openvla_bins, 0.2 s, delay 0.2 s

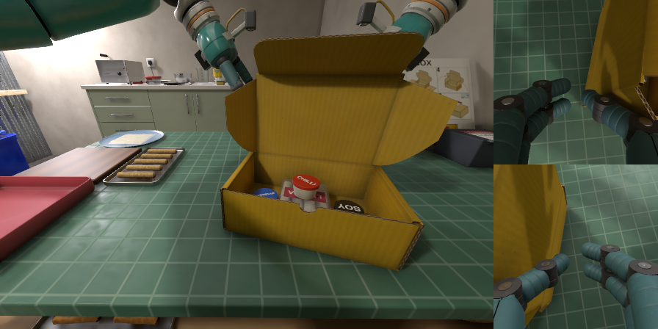R 174 -110 348, -57 70 42, 12 -44 89, 12, tips 0 -15 146, 12 14 147, -12 15 147. L 13 -117 369, 56 78 28, -13 42 -90, 10, tips 0 14 146, 12 -13 147, -12 -12 147. Base. Head 0 26. Camera 219, 0 -90 -43

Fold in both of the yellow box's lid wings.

128 128 129 128 128 128 1 128 130 128 128 125 128 128 126 128 129 128 129 128 128 128 1 128 126 128 128 129 128 128 129 128 128 128 128 128 128
